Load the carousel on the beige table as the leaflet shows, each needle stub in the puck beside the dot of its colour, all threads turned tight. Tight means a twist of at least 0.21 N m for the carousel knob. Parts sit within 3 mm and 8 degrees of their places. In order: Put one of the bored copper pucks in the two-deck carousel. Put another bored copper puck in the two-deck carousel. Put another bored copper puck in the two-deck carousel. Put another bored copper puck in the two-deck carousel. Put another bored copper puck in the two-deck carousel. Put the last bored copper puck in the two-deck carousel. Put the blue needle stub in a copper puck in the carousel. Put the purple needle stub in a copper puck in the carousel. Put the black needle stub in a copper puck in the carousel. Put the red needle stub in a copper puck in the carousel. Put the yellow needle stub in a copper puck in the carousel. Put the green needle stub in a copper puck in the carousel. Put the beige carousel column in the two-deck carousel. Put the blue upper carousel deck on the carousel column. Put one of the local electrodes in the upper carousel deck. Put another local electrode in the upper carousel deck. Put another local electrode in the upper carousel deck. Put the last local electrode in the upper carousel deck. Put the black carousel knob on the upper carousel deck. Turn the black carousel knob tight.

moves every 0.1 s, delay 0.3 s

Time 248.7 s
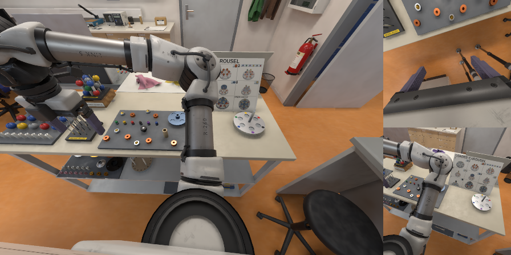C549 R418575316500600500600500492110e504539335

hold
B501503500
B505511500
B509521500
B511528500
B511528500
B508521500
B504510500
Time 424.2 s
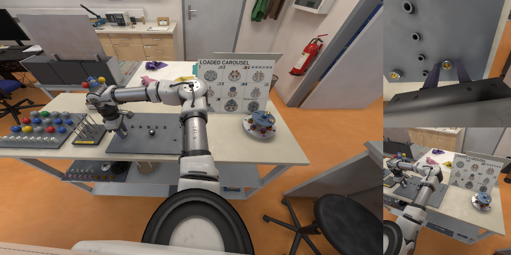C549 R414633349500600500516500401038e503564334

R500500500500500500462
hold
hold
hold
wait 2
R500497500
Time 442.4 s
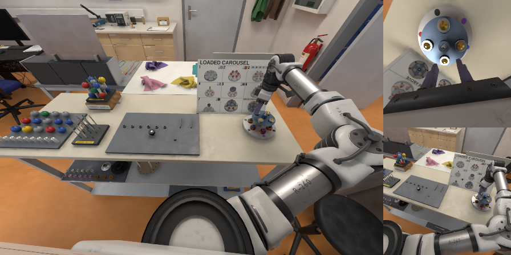C549 R582610371500600501446501416044e583560281

R444502492500491501500
R443503492500491501500
R443504492499492501500
R443505492499491500500
R443505492500491500500
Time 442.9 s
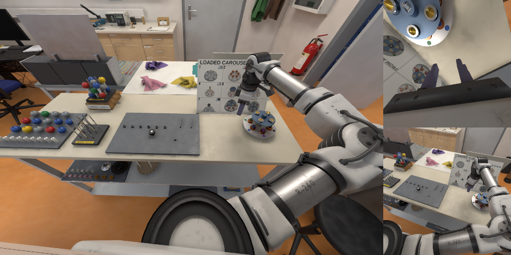C549 R552610367500600501462501408044e583557281

R443505491500491501500
R443504491500491501500
R443505492500491501500
R443505492500491500500
R443505492500491500500
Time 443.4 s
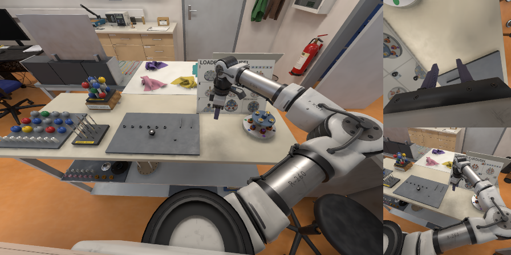C549 R523613362500600500477500403044e578556289

R443504492500491500500
R443505492500491501500
R443505491500491501500
R443505491500491500500
R443505491500491500500
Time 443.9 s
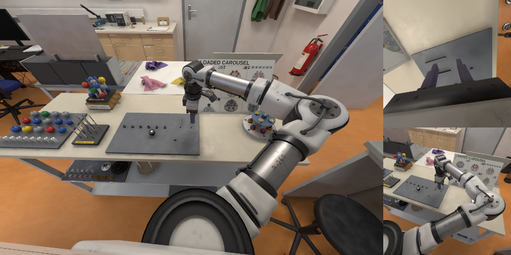C549 R494615358500600500493500400044e568556302

R443506492500491500500
R444507492500491501500
R444508491500491501500
R450511492500491500500
R459514493500491500500
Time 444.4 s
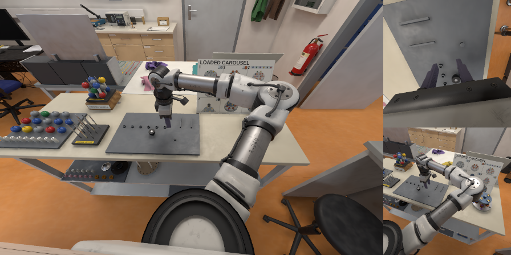C549 R465619353500600500509500400044e551556318

R472514496500492500500
R486513498500494501500
R496510499
R500505500500498500500
hold
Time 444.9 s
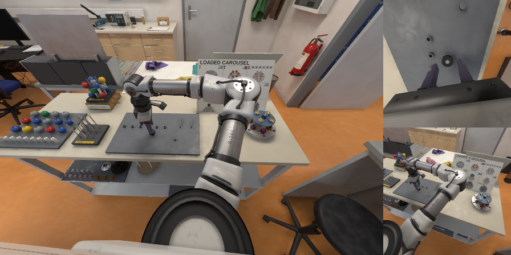C549 R450624351500600500521500402044e537559326

R500500500500500500500
hold
hold
R500504500
R500509500
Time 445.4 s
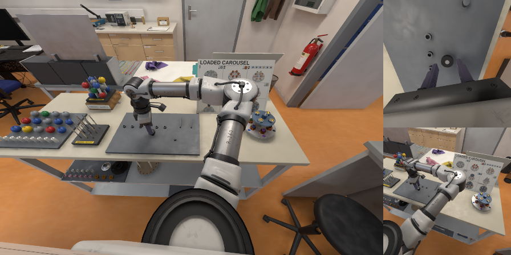C549 R450626351500600500523500403044e537560326

R500513500
R500513500
R500510499
R500507500
hold
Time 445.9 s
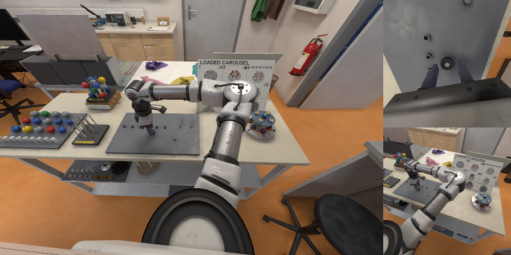C549 R450630351500600499523500403044e537562327

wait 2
R500500500500500500460
R500500500500500500460
R500500500500500500460
hold
R500500500500500500467
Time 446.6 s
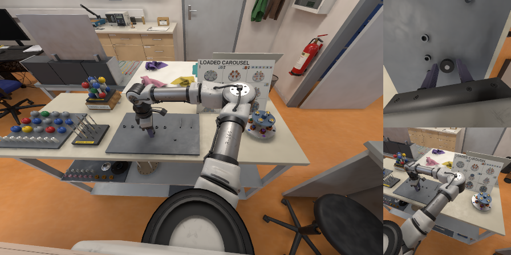C549 R450632351500600500523500403040e536563327

hold
R500499500
R501494500500499500500
R503487500500497500500
R513478501500496500500
R525472503500495500500
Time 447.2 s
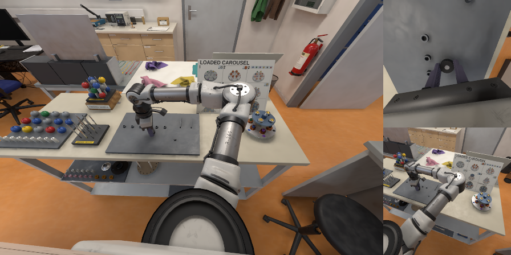C549 R450631351500600500523500403031e537563327

R540473504500495500500
R550478505500494500500
R555483505500494500500
R557487506500495499500e540502472
R557489506500495499500e537503471
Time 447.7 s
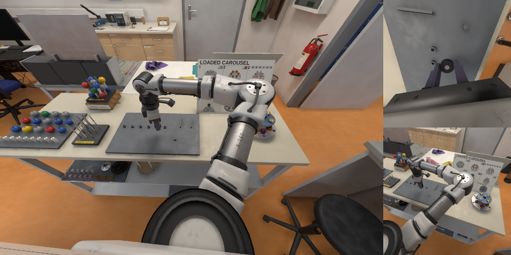C549 R468618352499600500533500406031e549557319

R558491506499495499500
R558491505499494500500
R558491505500494500500
R557491505500495500500
R558491506500495499500
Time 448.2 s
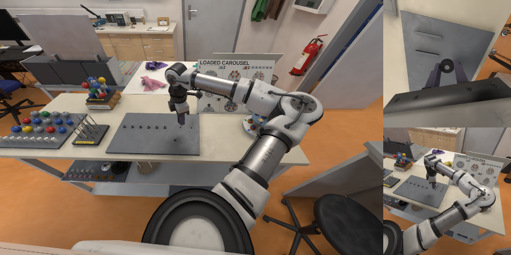C549 R497613355499600500542500409031e568559303

R558491506500495499500
R558491505500494499500
R557491505500494500500
R557491506500495500500
R558492506500495499500
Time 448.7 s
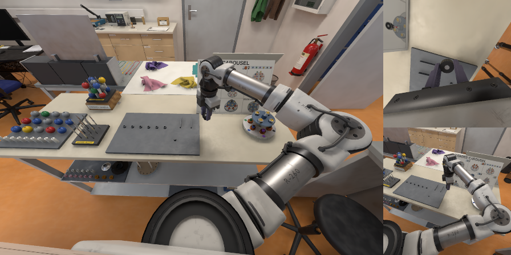C549 R524609358500600500550500413031e580560288

R558492506500495499500
R558491505500494499500
R557491505500494500500
R557492505500495500500
R557493505500495499500
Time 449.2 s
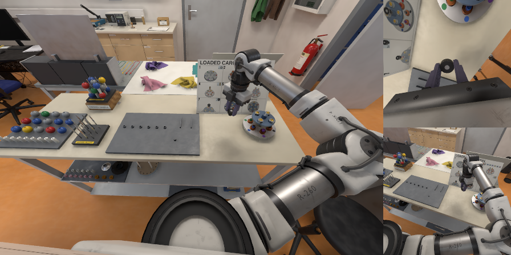C549 R553604361500600500558500419031e585561278

R557494505500494499500
R555496505500494499500
R548500504500495500500
R538505504500495500500
R523508503500496499500
